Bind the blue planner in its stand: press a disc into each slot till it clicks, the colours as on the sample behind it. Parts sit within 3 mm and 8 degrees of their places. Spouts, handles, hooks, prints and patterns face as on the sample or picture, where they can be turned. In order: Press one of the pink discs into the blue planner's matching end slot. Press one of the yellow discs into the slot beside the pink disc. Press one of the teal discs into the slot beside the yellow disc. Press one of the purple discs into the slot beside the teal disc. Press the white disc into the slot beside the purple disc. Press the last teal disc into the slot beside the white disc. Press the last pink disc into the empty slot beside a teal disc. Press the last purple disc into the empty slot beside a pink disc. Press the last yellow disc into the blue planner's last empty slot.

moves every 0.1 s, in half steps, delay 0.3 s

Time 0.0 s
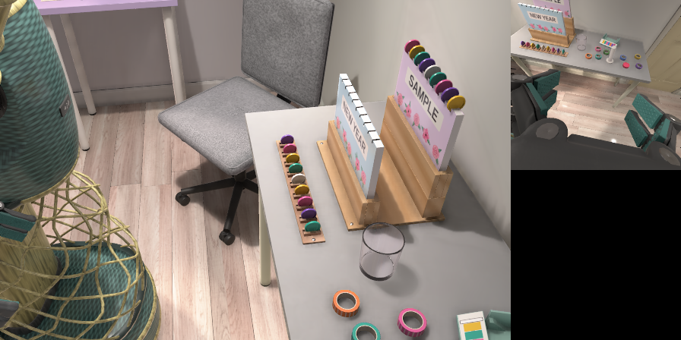C542 R421629348577561517513512402112e421532430

hold
R505498502499500498500
R515498500500502496500
R533498501501504488500
R555498500503506481500
R574498504505508476500
R587496509508512470500
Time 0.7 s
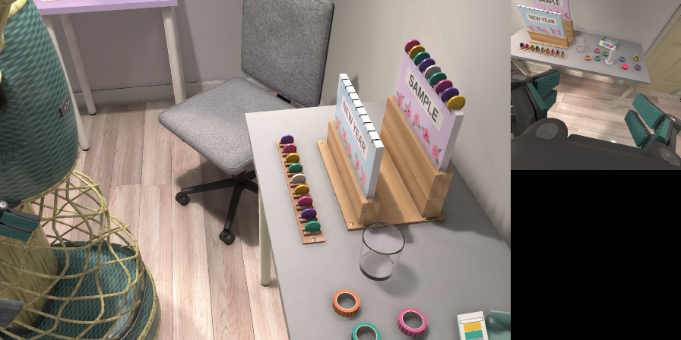C542 R425629348580557517512512401112e421532430

R594494515511514466500e500500504
R594494519513516466500e501500506
R592496524516518467500
R588496526518520468500
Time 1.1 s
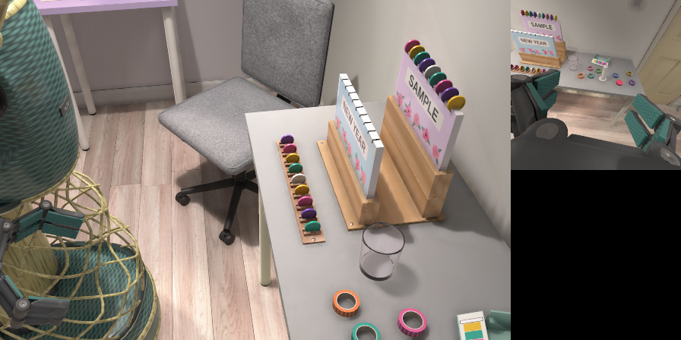C542 R443628349591539513507516401112e421531431

R584494530524522470500
R583496533526524471500
R579496535528526470500
R576496538531528471500e488492518
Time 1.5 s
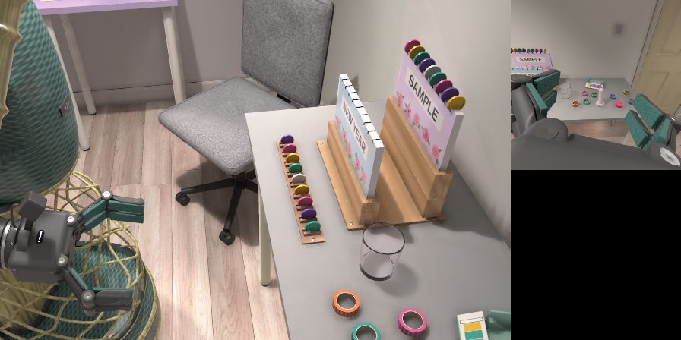C542 R463628355599515503498529404112e420531433

R572498542536528473500e483488521
R566496545540530476500e483486525
R562498547543530479500e479486531
R560498550546530480500e476484535
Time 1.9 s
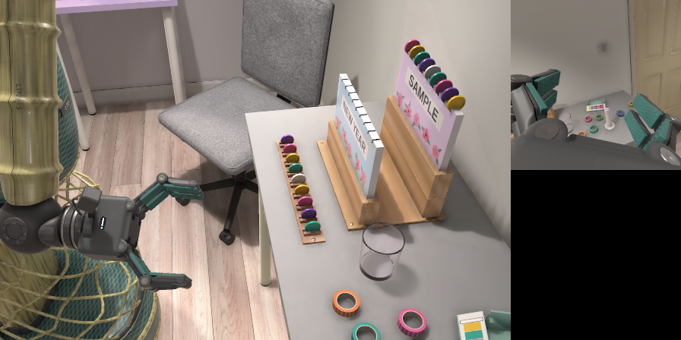C542 R480627362599495484489552415112e418529437

R554498552549530482500e469482538
R549498555550530484500e463480541
R545500561552530488500e460480542
R542500564553528492500e453478543
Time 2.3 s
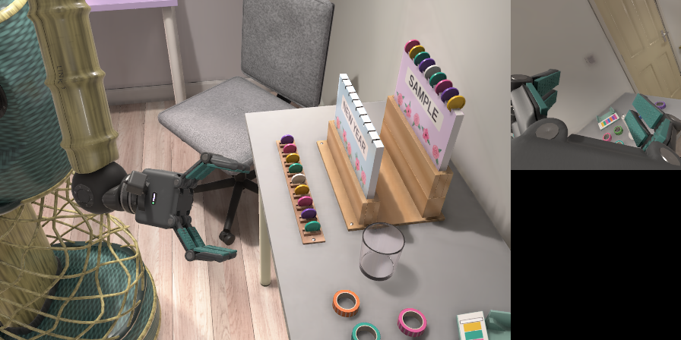C542 R493626373591490459483580442112e413526445

R537498567554526493500e450478540
R531500569555524495500e451480537
R528500573553522496500e451482537
R525500576552520499500e455486536
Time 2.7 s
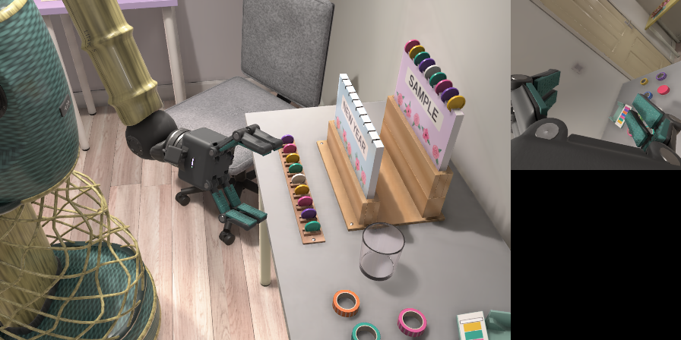C542 R503627386579503439482597482112e404521454

R522500578551518501500e456488533
R520500579549516502500e459486516
R519502581549514502500e465484470
R517502582550512504500e470482452
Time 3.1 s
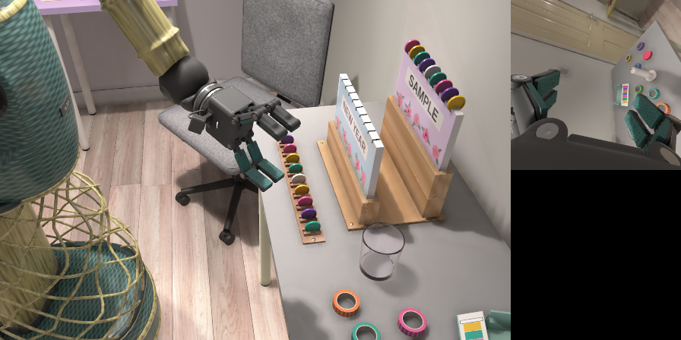C542 R508627403569528433485596524112e394518462

R514500579548510505500e476486452
R511500583546510506500e485488441
R507502584544508506500
R506502583544506506500
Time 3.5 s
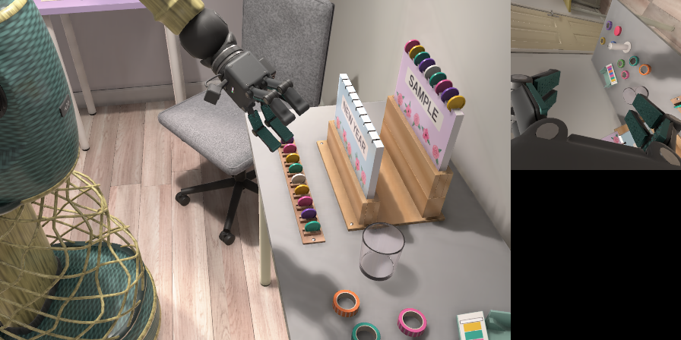C542 R512627421562552442487580558112e388515455

R504502577543506507500
R501500576543506509500e513508402
R499502577543504509500e517512407
R496502574542502510500e521518410
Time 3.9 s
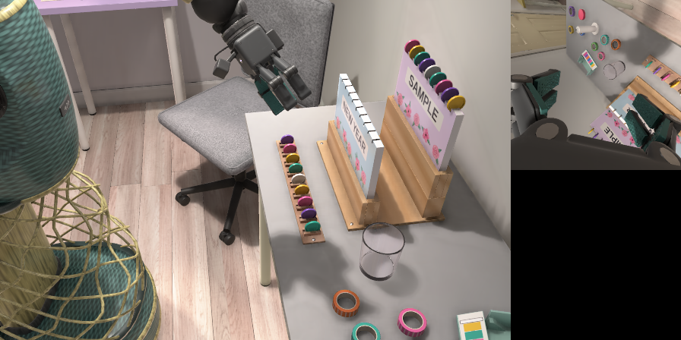C542 R514627440557571459488556582112e387514438

R493502571540502511500e522522411
R492504569540502511500e524526412
R490504561537500510500e524526421
R489502549532498508500
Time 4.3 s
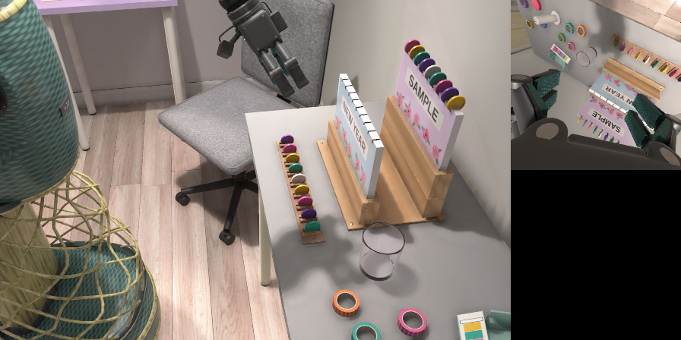C542 R513627458551584483487527595112e391518421

R491502533523498507500
R493504519515500504500
R497506508508500503500
R497504503
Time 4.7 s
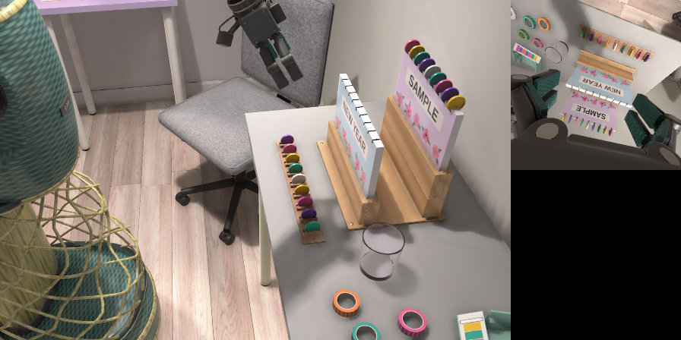C542 R511627469546589503486504599112e395522407

hold
hold
hold
R499502503500500500460
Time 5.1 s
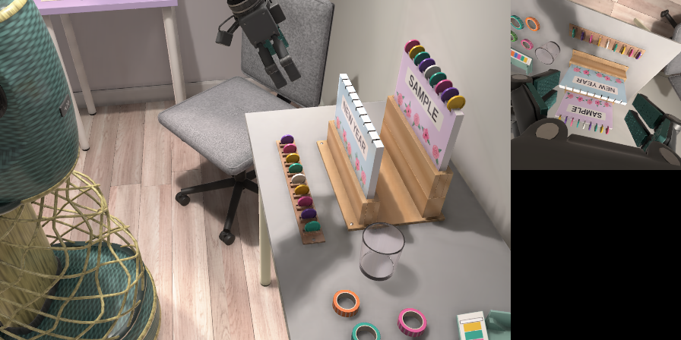C542 R511627470545589506486500599112e396524404

R500514509500500500460
R502528519498500501460e517498528
R505548531499500503460e529500544
R508562542501500502460e539502557
R507576550501500502460e548506568
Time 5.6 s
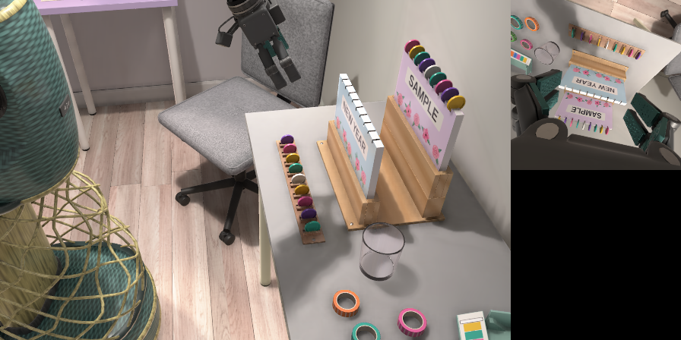C542 R511629471545589506486500599089e398523407

R506582552499500503500e552510577
R506586552e552514582
R508584553499502503500e551518585
R507584554e550522587
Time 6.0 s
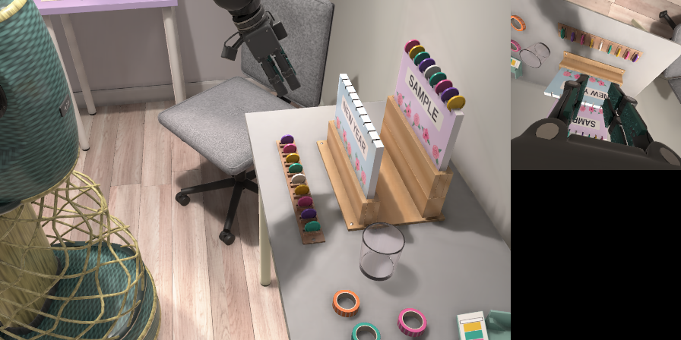C542 R512644481543590506486500599020e408525422

R507584554501500502500e548526588
R507584554501500502500e547530591
R507584554e545536590
R507584550499500503500e543540586
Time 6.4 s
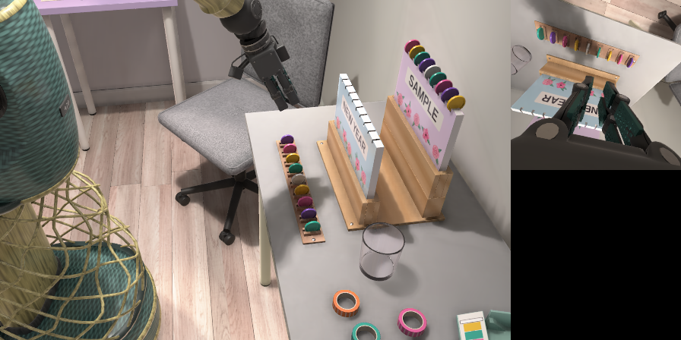C542 R514663493542591505487500599020e419530441

R505582541e539542581
R504572529e530536572
R501560517e521530561
R499542507e512522545
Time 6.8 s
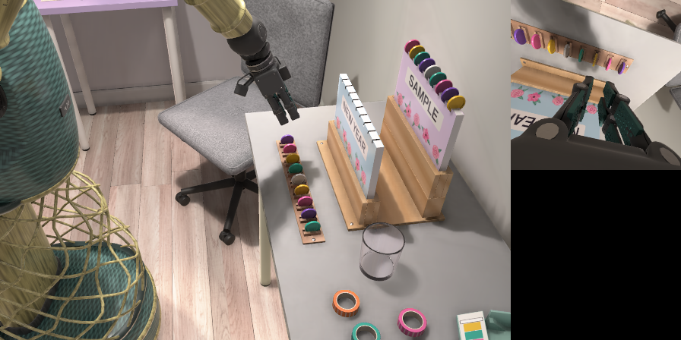C542 R516682504540592505487501599020e429539459

R498526501e506514528
R499512498e504506514
Re502502504
R500500500
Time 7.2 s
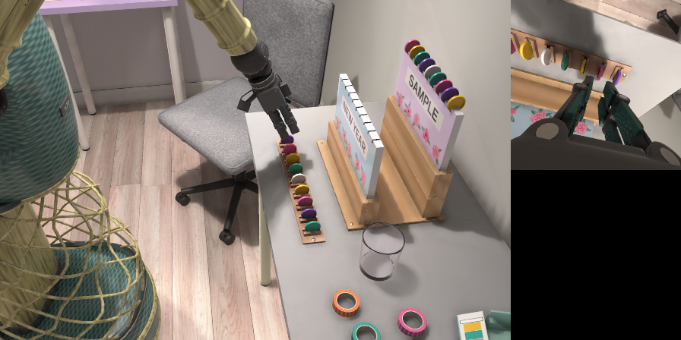C542 R516694507540592505487500599020e432544469

hold
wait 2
Re508502479
Re516506462
R500500500e518506457
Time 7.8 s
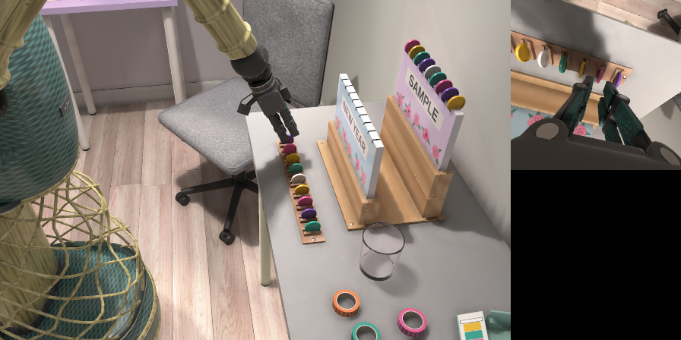C542 R516695507540592505487500599020e433544470

Re520508456
Re522510451
Re524514445
Re524516441
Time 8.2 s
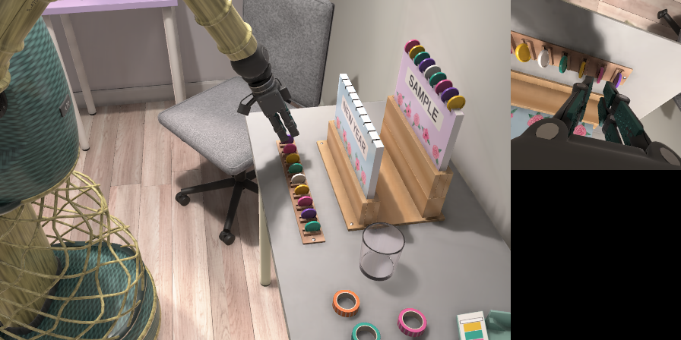C542 R516695507540592505487501599020e436545461

Re527520438
Re528524435
R501506502e525526449
R502522504
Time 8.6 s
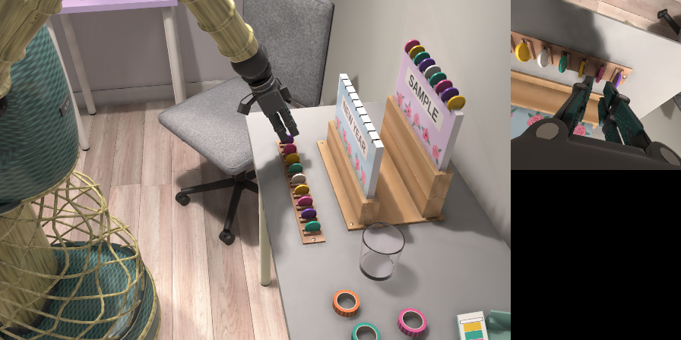C542 R516695507540592505487501599020e442549448

R501536508
R501546506
R501546502
R499538498
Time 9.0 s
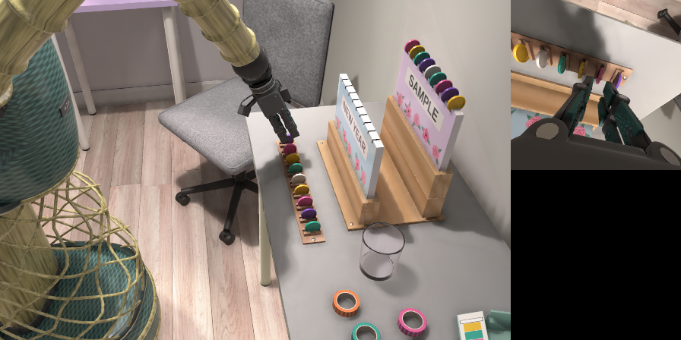C542 R517698507540592505487500599020e447554444

R500526500
R498512501
R500504500
hold
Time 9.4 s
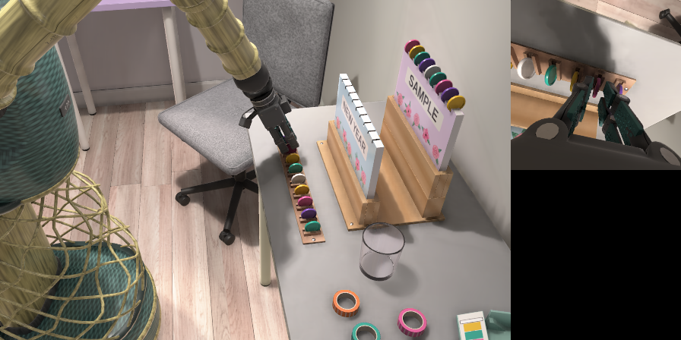C542 R517707508540592505487500599020e450558449

R500500500
R498500501501500502480
hold
hold
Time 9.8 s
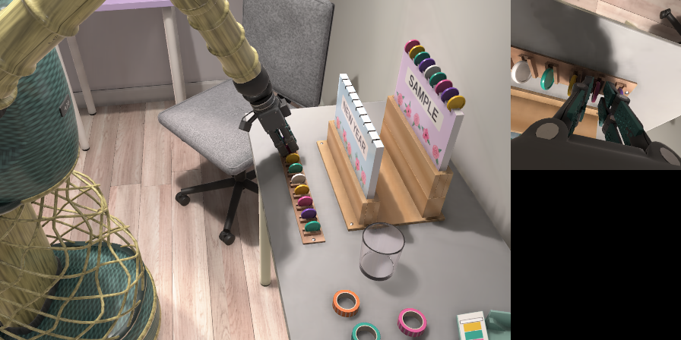C542 R517708508540592505487500599020e450558449

hold
hold
hold
hold
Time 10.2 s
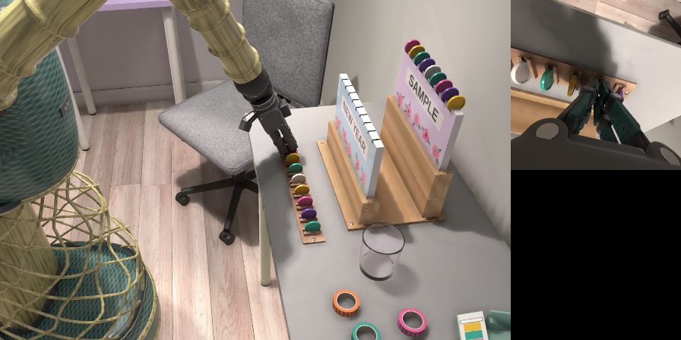C542 R517708508539592505487500599005e450559448

R500482500e489488500
R500462500e483478490
R501440502e480472470
R504426500e478472455
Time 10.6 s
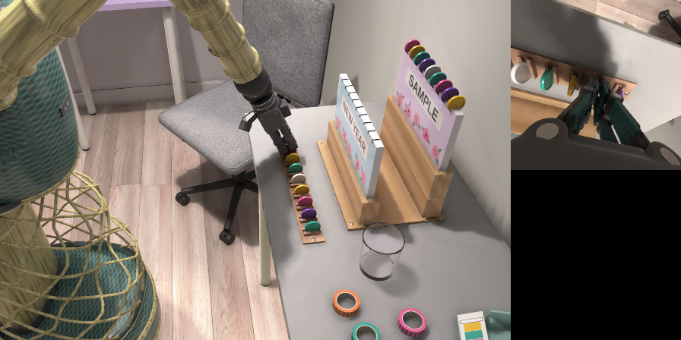C542 R517707508539592505487500599005e449558448

R513418501500500500500
R523410503499500498500
R530404504
R533400505501500497500e480482456
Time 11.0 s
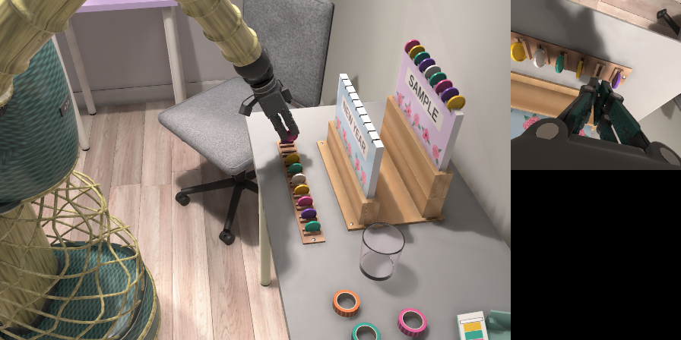C542 R518692508539592505487500599005e444551440

R537398505e479482463
R536398506e481486467
R536398506499500498500
R539400504500500496500
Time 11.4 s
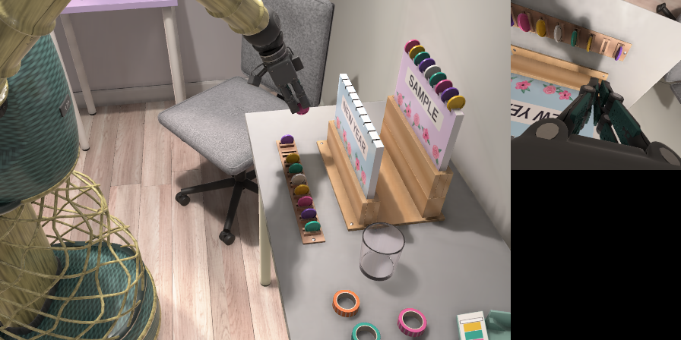C542 R525670509541591505487500599005e440547429

R551410506
R563426509e512510501
R570456510
R566482510499500498500
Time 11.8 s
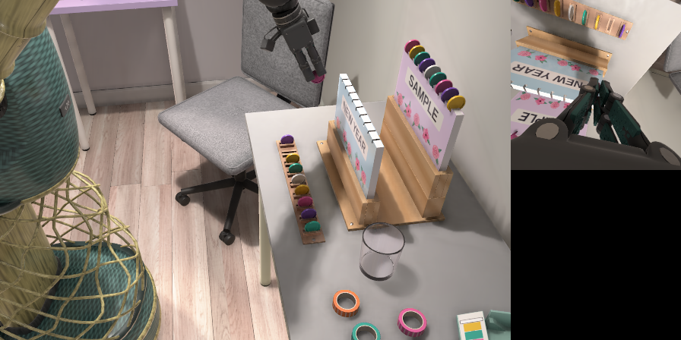C542 R534648510542591505487500599005e438547424

R549498507
R531502506
R514502502
hold
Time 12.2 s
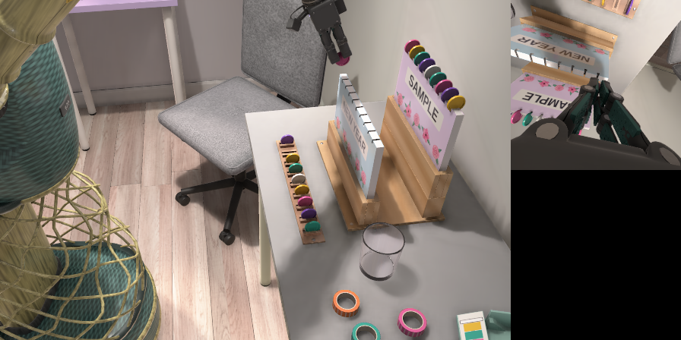C542 R547642511542591505487500599005e444552426

hold
hold
hold
R498514501
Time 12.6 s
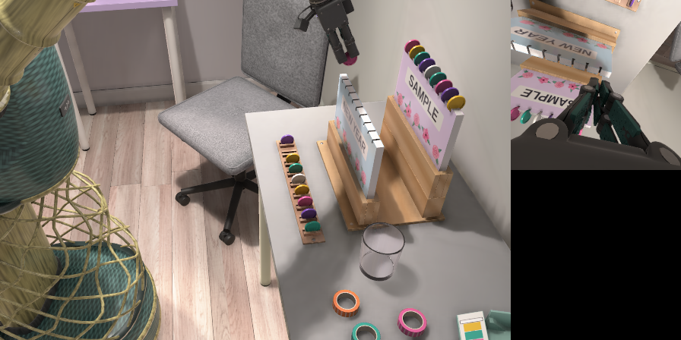C542 R549642512543590505487500599005e445553427

R498530501
R498538501e504504509
R497536499
R496530500
R498526501
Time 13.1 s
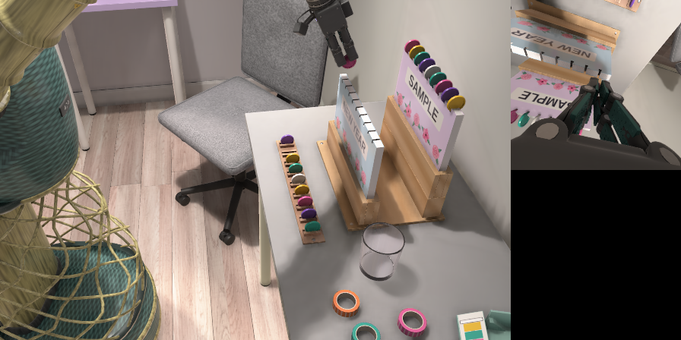C542 R549647512542590505487500599005e446554428

R500522500
R498518501
R498510501
hold
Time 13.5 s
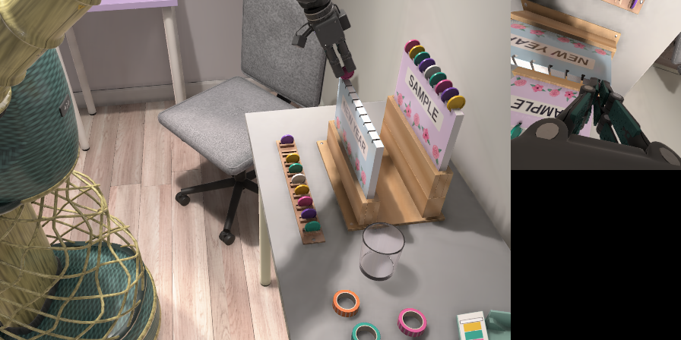C542 R549653512543590505487500599005e447555429

hold
R503518501
R504530500
R504540500
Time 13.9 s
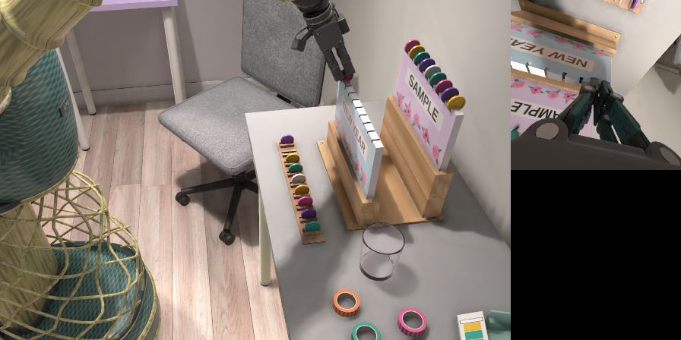C542 R548654512543590505487500599005e447555429

R505548502
R505550502
hold
hold
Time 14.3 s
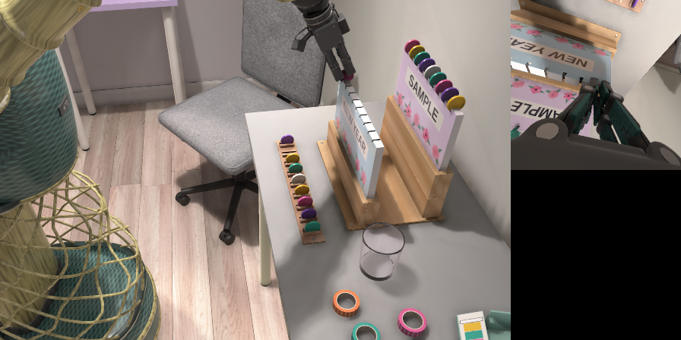C542 R549654512544590505487500599005e447556429

R504534500
R503520501e503506503
R503512501
R500508500499500503510
